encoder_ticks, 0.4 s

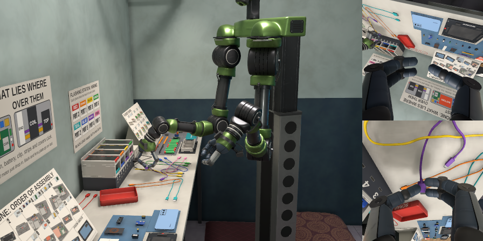R joints -12 3 101 -15 -65 -142, 552 -123 72, 7 16 -98, -94 34 -1, 7, tips 0 -12 129, 12 12 131, -12 12 131. L joints 56 3 132 27 -95 -136, 423 451 292, 57 -46 -68, 40 88 -26, 20, tips 0 19 129, 12 -17 130, -12 -17 130. Torso joints 675. Base. Camera 791 1661 735, -23 -95 -23, -97 24 -3
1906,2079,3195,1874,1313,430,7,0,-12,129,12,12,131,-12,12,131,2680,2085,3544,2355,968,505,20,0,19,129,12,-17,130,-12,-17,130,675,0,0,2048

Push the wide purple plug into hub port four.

1870,2209,3087,1657,1059,824,0,0,-1,122,12,4,126,-12,2,126,2681,2085,3545,2356,968,504,20,0,19,129,12,-17,130,-12,-17,130,675,0,0,2048
